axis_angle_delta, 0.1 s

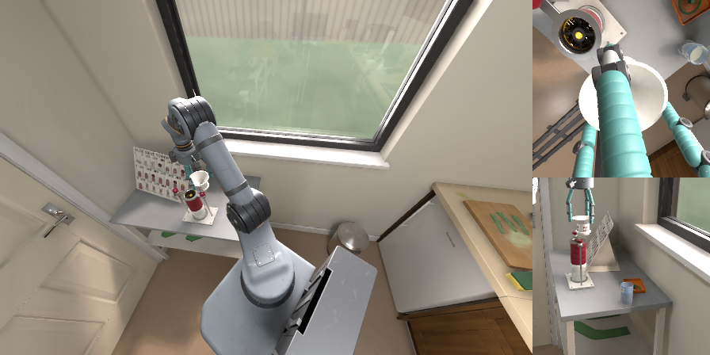R 588 -157 341, 0 0 -100, 47 -88 0, 95. Base. Camera -14 106 989, 40 -53 -75, -80 -60 0

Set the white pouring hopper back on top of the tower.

position: 3.8 3.0 -1.0; rotation: -0.37 -0.84 0.39 0.2; gripper: 9.2
base: 0.0 0.0 0.0
